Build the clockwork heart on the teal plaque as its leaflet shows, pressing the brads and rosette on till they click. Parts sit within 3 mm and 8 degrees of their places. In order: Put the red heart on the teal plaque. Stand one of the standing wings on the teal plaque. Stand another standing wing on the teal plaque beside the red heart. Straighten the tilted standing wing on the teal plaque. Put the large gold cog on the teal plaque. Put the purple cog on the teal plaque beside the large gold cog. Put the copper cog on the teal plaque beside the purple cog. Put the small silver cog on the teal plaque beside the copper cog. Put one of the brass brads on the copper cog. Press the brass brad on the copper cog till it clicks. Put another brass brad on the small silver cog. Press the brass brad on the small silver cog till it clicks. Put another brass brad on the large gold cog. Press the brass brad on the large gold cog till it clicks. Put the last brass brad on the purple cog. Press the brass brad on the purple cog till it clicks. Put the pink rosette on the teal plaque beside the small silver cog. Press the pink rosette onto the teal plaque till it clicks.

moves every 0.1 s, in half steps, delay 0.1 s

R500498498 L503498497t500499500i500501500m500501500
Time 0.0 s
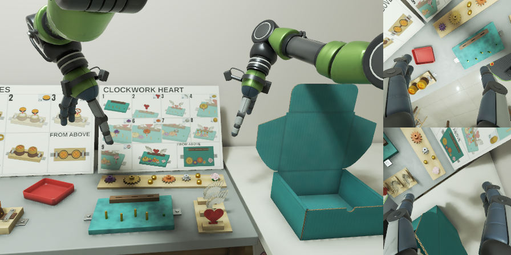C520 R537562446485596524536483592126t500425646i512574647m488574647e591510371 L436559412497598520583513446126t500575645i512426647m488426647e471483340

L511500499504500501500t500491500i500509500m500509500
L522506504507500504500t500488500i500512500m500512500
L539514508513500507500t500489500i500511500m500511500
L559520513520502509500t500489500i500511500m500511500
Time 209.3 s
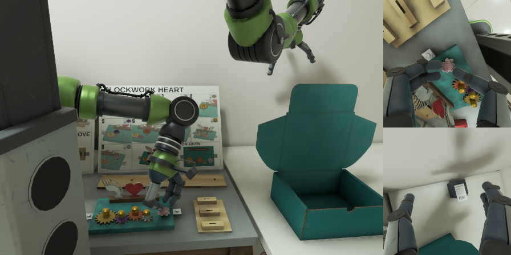C520 R588528505535581548593463494126t500425646i512574647m488574647e534504414 L484605399500600500448500414017t500517630i512483631m488483631e412526398

L500500500t500495500i500505500m500505500
L500500502t500495500i500505500m500505500
Lt500495500i500505500m500505500
L498506501t500495500i500505500m500505500
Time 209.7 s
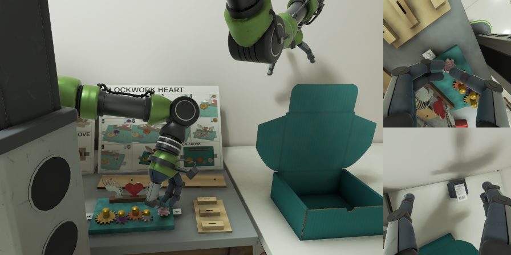C520 R588528505535581548593463494126t500425646i512574647m488574647e534504413 L485605399500600500448500414006t500511630i512489631m488488631e412526399

L498512500t500495500i500505500m500505500
L498518500t500496500i500505500m500505500
L499518498t500498499i500502499m500502499
L496520499t500494496i500506496m500505496
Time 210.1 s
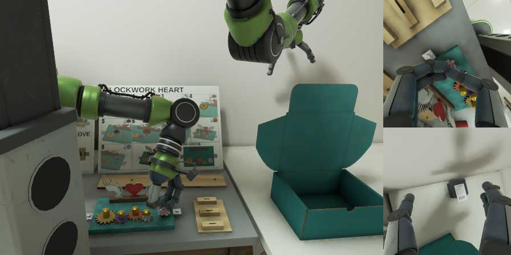C520 R588528505535581548593463494126t500425646i512574647m488574647e534504413 L485607399500600500448500414000t500505628i512494631m488494631e413526399

L498522500t500489493i500510494m500510494
L498524500t500486490i500513492m500513492
L497522497t500489493i500511494m500512495
hold
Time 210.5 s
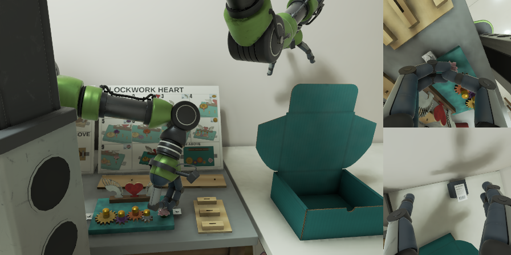C520 R588528506535581548593463495126t500425646i512574647m488574647e534504414 L485608400500600500448500414000t500500623i512498627m488497626e414526399

L493516494m500509498
Li500508497
hold
hold
hold
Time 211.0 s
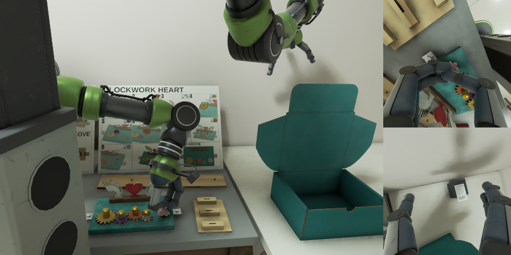C520 R588528506535581548593463494126t500425646i512574647m488574647e534504413 L485608400500600500448500414000t500499623i512499626m488497625e414526399

L493496494
L493478494
L503458488503498495500i500508496
L515442483506496485500
L525446474509494473500t500501501i500499501m500499501
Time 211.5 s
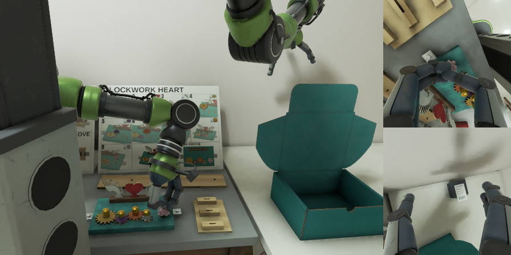C520 R589529505535581548593464494126t500425646i512574647m488574647e534504413 L485606399500600500448500414000t500500624i512499628m488498628e412526399

L530460462510492468500t500520510i500479508m500482508
L530470448509490463500t500534512i500471509m500469508
L523472436507488465500t500530510i500473508m500470508
L496470427501494482500t500525505i500477504m500477504
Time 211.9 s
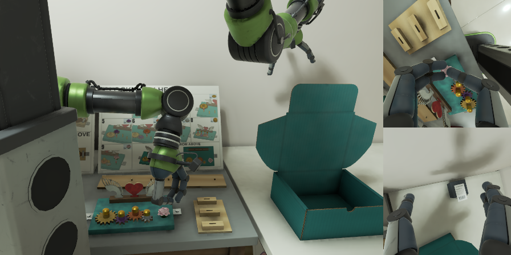C520 R588528505535581548593463494126t500425646i512574647m488574647e534504413 L490599394515599505453512413012t500514632i512485634m488485634e405528396

L464466423495500503500
L439464424492506523500
L426462427492508533500
L424462425492510533500
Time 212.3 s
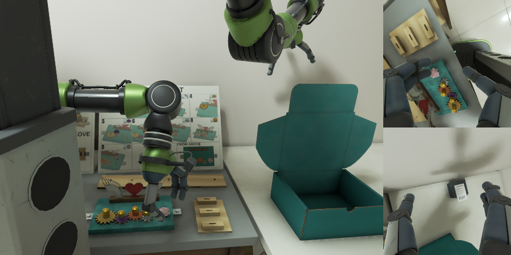C520 R588528505535581548593463494126t500425646i512574647m488574647e534504414 L487594383519598505455513412058t500538637i512463638m488463638e399529394

L429464424493510527500
L440468429495508521500
L453474442496506515500
L468484463
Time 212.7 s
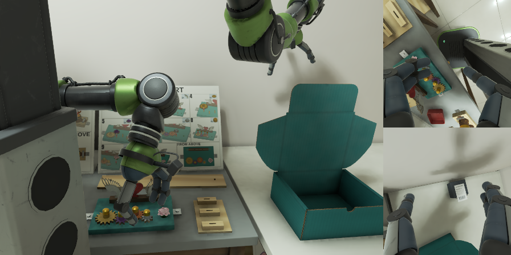C520 R588528506535581548593463494126t500425646i512574647m488574647e534504414 L476588371504600501449503414060t500539637i512462638m488462638e397529393

hold
hold
hold
hold
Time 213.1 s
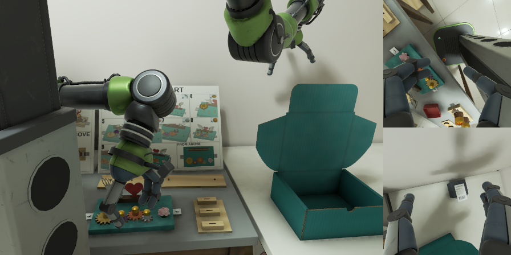C520 R588528505535581548593463494126t500425646i512574647m488574647e534504414 L472586367500600500448500415060t500539637i512462638m488462638e396529393

hold
hold
hold
hold
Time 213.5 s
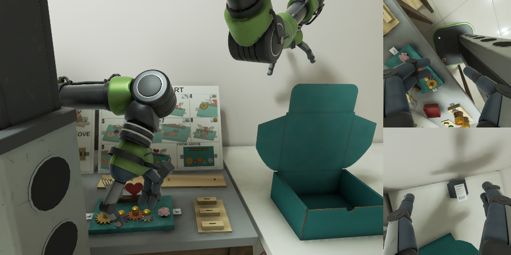C520 R588528506535581548593463494126t500425646i512574647m488574647e534504414 L472586367500600500448500415060t500539637i512462638m488462638e396529393

hold
hold
hold
hold
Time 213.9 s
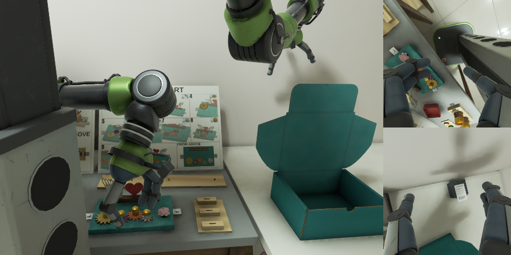C520 R588528505535581548593463494126t500425646i512574647m488574647e534504414 L472586367500600500448500415060t500539637i512462638m488462638e396529393

done
